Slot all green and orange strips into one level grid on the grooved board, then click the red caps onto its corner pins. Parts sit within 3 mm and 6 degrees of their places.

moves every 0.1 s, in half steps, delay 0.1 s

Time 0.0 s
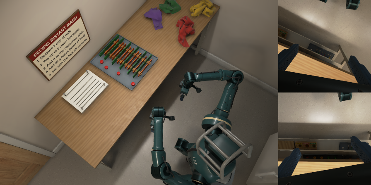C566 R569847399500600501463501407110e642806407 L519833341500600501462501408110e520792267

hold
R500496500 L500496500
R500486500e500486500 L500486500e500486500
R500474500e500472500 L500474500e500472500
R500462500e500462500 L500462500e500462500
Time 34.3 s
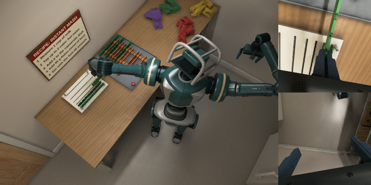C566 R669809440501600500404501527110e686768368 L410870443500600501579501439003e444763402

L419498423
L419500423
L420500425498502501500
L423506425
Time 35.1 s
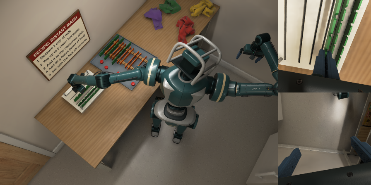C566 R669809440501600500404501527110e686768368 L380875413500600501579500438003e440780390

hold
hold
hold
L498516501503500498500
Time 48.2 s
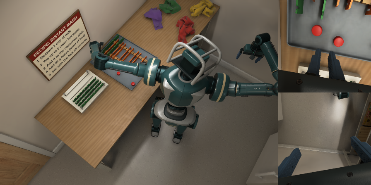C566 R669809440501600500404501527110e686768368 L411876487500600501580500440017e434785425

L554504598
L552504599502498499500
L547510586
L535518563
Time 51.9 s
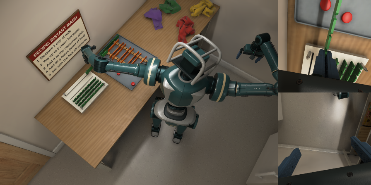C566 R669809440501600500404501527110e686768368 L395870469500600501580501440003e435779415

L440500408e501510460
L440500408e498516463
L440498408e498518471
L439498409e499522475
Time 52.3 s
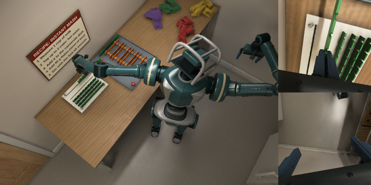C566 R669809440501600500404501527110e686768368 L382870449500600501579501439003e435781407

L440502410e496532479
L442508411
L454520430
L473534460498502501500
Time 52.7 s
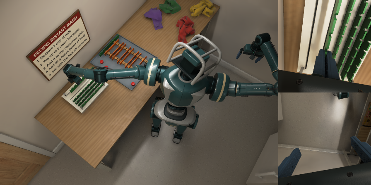C566 R669809440501600500404501527110e686768368 L369871429500600501579501439003e434788402

L488534484
L495518496
hold
hold
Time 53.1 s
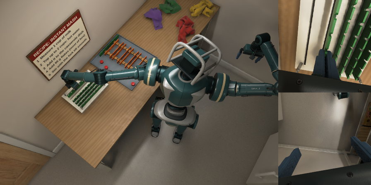C566 R669809441501600500404501527110e686768368 L366877423499600501579501438003e433794403

hold
L500516500503500498500
L500530500506500494500
L501534502
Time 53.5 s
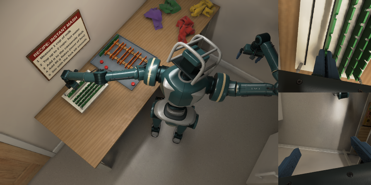C566 R669809440501600500404501527110e686768368 L366878423500600501579501438003e433795403

L501528502503498498500
L500520500
L499514498500500500500
L499510498
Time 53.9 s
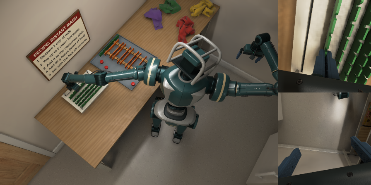C566 R669809440501600500404501527110e686768368 L366885424502600504579501439003e432801405

L499508498
L499504498
L498504497
L498506497498500501500
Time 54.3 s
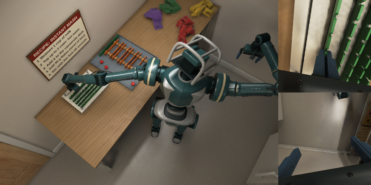C566 R669809440501600500404501527110e686768368 L365887423502600504579501439003e432803405

L500508500497500502500
L500508500495500503500
L501508502
L501504502498500501500
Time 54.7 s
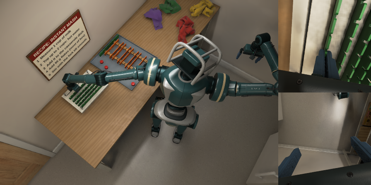C566 R669809440501600500404501527110e686768368 L365888423501600502579500439003e432803406

hold
hold
L500502500500500500511
hold
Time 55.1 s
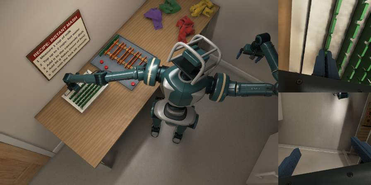C566 R669809440501600500404501527110e686768368 L365888423500600500579500439003e432803406

hold
hold
L502494499
L502472499
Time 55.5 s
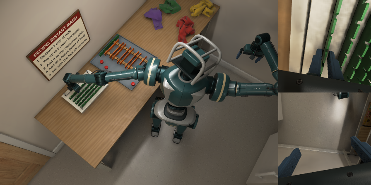C566 R669809440501600500404501527110e686768368 L365889423500600500579500439014e432803406

L503452505500500500503
L516444533
L531452561
L541472581
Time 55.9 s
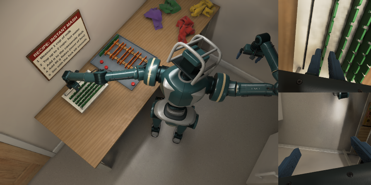C566 R669809440501600500404501527110e686768368 L367880426500600500579500439017e432795405

L544490590502498499500
L546500596
L547502595
L547502595500500500500
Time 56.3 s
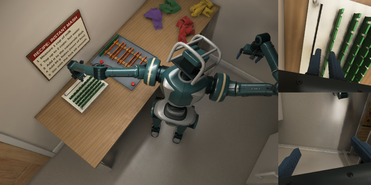C566 R669809440501600500404501527110e686768368 L376876445500600501579501439017e433787409

L546502594e498502534
L547502595e498508534
L546502594e498510539
L548502593e498516542
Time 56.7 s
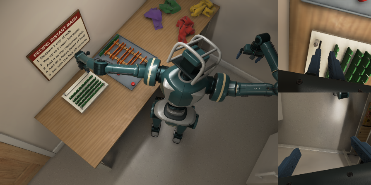C566 R669809440501600500404501527110e686768368 L386876465500600501579500439017e433787417

L551502593500498500500
L556500590
L560500585
L562502584
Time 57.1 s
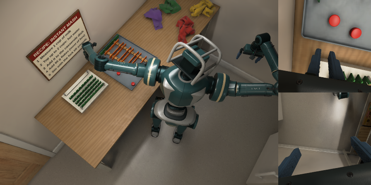C566 R669809440501600500404501527110e686768368 L398876485500600500580500440017e432791426

L561502587
L558502586
L552502588
L536502593501500502500
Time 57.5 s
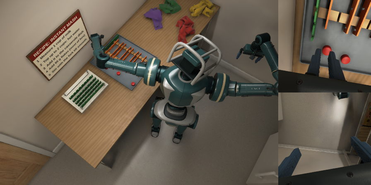C566 R669809440501600500404501527110e686768368 L411876504500600500580500440017e433798436

L517506595
L508514577
L505518553
L502512527
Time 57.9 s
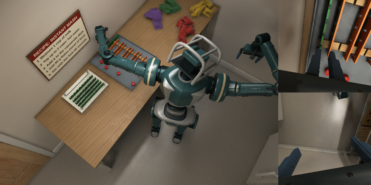C566 R669809441501600500404501527110e686768368 L416878523500600500580500440017e439811452

hold
hold
hold
hold
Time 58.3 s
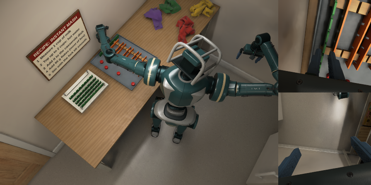C566 R669809440501600500404501527110e686768368 L416879526500600501580501440017e442814456

L500522500500498500500
L498544501
L500550500499498498500
L499540498
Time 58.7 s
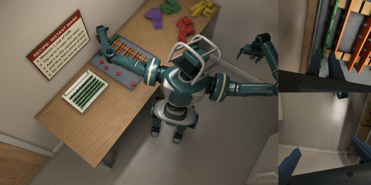C566 R669809440501600500404501527110e686768368 L416884526500600501581501441017e443815457

L499524498
hold
hold
L501498502500500500483
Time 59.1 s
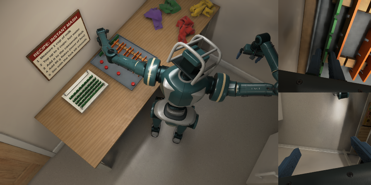C566 R669809440501600500404501527110e686768368 L416890526500600500581500441017e444818458

hold
L500500500
hold
L500496500
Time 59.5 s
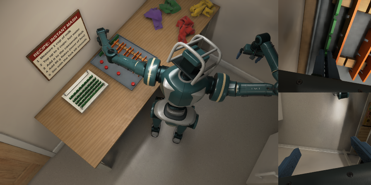C566 R669809440501600500404501527110e686768368 L416889526500600500581500441004e444818458

L500472500
L501446497
L502426487502492499500
L504422476502482499500
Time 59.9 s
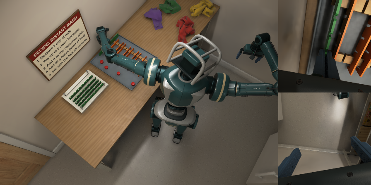C566 R669809441501600500404501527110e686768368 L416884526500600500581500441003e443815457

L506442461500472500500
L509468450500466500500
L514484442500462500500
L517490440499462498500
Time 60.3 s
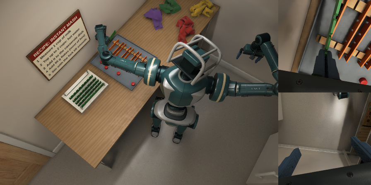C566 R669809440501600500404501527110e686768368 L417871518500600501590501457003e436806445

L514496442499462498500
L508498445499462498500e491464451
L510500444500462500500e493468450
L515500444500462500500e496464448
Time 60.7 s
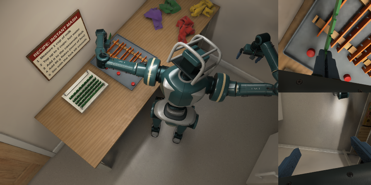C566 R669809440501600500404501527110e686768368 L420870506500600501599500485003e433796434

L514500442500462500500
L512500443500462500500
L510498444500462500500
L508498448501462497500
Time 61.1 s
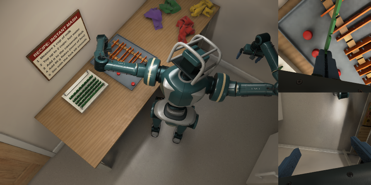C566 R669809440501600500404501527110e686768368 L423870493499600501599500514003e433788424

L504500450499462498500
L503500451500462500500
L499498453500464500500
L497498453500464500500
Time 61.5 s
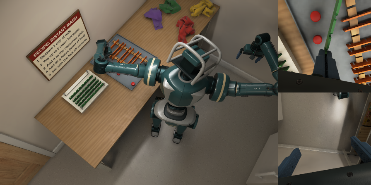C566 R669809441501600500404501527110e686768368 L424870482500600501591500541003e434781416

L494500457500462500500
L491500459500462500500
L487498463500462500500
L483498466500462500500e507490477
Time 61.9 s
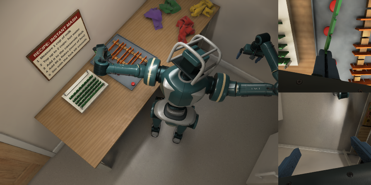C566 R669809440501600500404501527110e686768368 L423870473500600501576499565003e436776410

L480500468498464501500
L477500470500464500500
L475500471500462500500
L471498473500462500500
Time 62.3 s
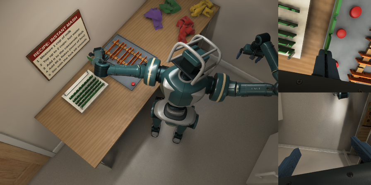C566 R669809440501600500404501527110e686768368 L419870466500600501555499584003e438774406

L466498476500462500500
L464500480500462500500
L462500481498464501500
L460500485499464503500e497506499
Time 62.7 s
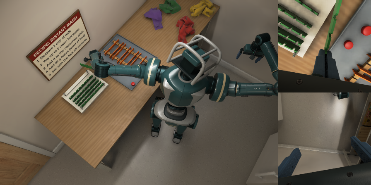C566 R669809440501600500404501527110e686768368 L411870460501600501525499597003e438772405

L454500486501462502500
L452500487500462500500
L450500491500462500500
L446500493501462502500
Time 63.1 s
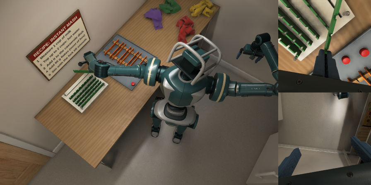C566 R669809440501600500404501527110e686768368 L402870457500600501501499600003e438774405

L445498494501464502500
L443498495498464501500
L441500496498462501500
L440500497500462500500
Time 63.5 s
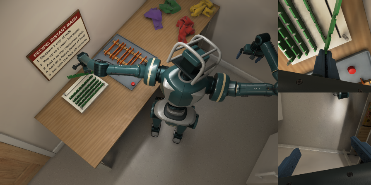C566 R669809440501600500404501527110e686768368 L391870456500600501473499596003e436777409

L445500494501462502500
L450500488501462502500
L457502484499464503500
L464504480498464501500
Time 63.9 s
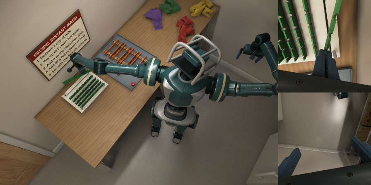C566 R669809440501600500404501527110e686768368 L379870455500600501446499584003e434783415

L469508477500464500500
L474512476500466500500e495524503
L481524481500474500500
L488534489501484502500
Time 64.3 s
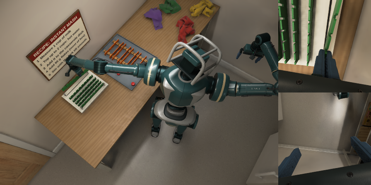C566 R669809440501600500404501527110e686768368 L372872450500600501426499567003e433787417

L493524497
L497508499498498501500
hold
hold
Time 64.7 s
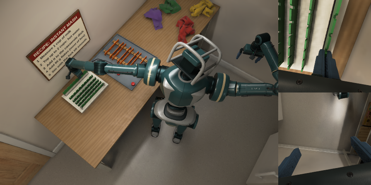C566 R669809440501600500404501527110e686768368 L370877449500600501421499561003e432791419

hold
hold
L501514502498500501500
L501530502497500502500
L501534502
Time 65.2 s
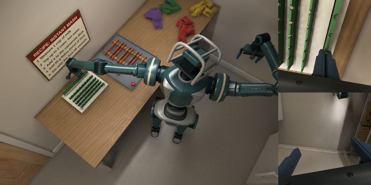C566 R669809440501600500404501527110e686768368 L370879449499600500421499561003e432791419

L501528502
L500520500
L500514500
L500510500
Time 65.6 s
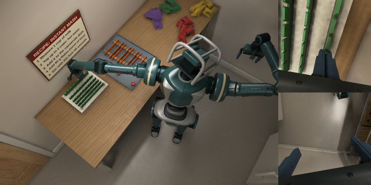C566 R669809440501600500404501527110e686768368 L370885449499600499421499561003e431795422

L501508502
L502506503
L503504505
L502504503502502499500
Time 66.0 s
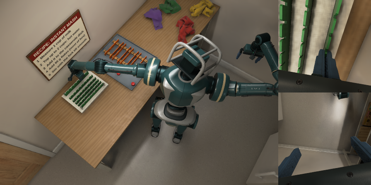C566 R669809440501600500404501527110e686768368 L370886449499600499421499561003e431796422

L501508502503502498500
L500510500505500497500
L500508500
L500504500502500499500
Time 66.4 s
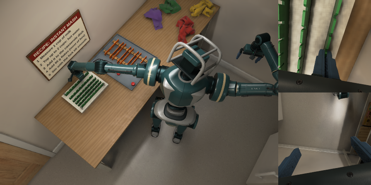C566 R669809440501600500404501527110e686768368 L370888449500600502421499562003e431797423

hold
hold
L500502500500500500511
hold
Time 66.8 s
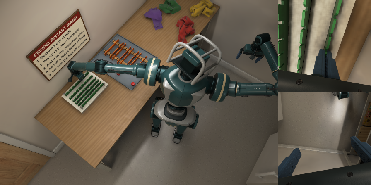C566 R669809440501600500404501527110e686768368 L370888449500600502421499562003e431797423

hold
hold
L500494500
L500474500
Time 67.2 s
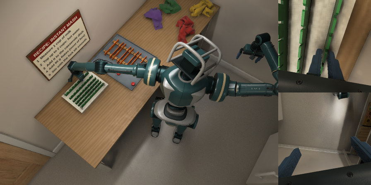C566 R669809440501600500404501527110e686768368 L370888449500600502421499562014e431797423

L505452504499500498503
L524446527
L544454555
L556472576500498500500
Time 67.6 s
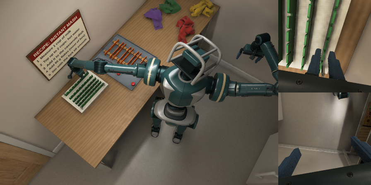C566 R669809440501600500404501527110e686768368 L374879453501600502421500562017e432791420

L561490582e504484510
L563502586
L564502588
L564502588500498500500
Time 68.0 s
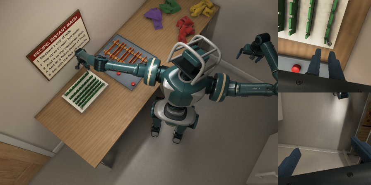C566 R669809440501600500404501527110e686768368 L387876471501600502421499561017e433786422

L564502585
L564502585
L563500586
L563502586
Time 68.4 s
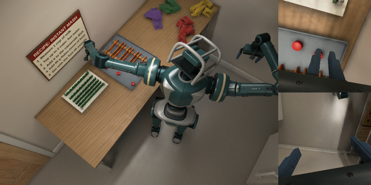C566 R669809440501600500404501527110e686768368 L401876490500600501420500560017e433788429

L564502588500498500500
L564502588
L563502586
L563500586
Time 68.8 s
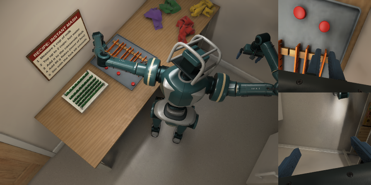C566 R669809440501600500404501527110e686768368 L415876508501600501420500560017e434797438

L563502586
L563508586e533564569
L557514580498498501500
L536522565
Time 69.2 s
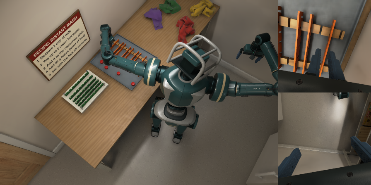C566 R669809440501600500404501527110e686768368 L428877527501600501420500559017e439812451

L515530543501500502500
L501520521
L499508506
hold
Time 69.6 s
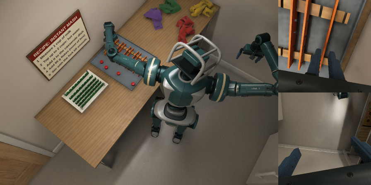C566 R669809441501600500404501527110e686768368 L431882535500600501419500559017e446819461

L500500500
L500502500
L501520502502500499500
L502538503
L501542502
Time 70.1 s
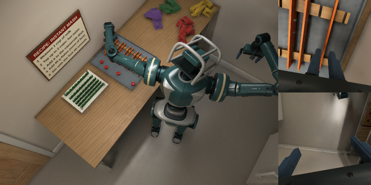C566 R669809440501600500404501527110e686768368 L431883535500600501419499559017e446819461

L501536502
L500520500
hold
hold
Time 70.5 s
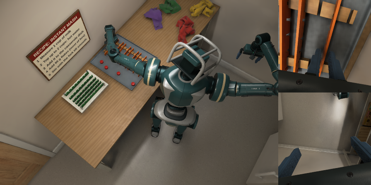C566 R669809440501600500404501527110e686768368 L431891535501600502419500559017e448822462

L500500500500500500483
hold
hold
hold
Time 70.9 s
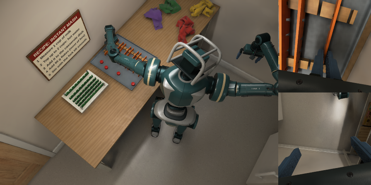C566 R669809440501600500404501527110e686768368 L431891535501600502419500559004e448822462

L500496500
L500472500
L501444497
L500424481502492499500
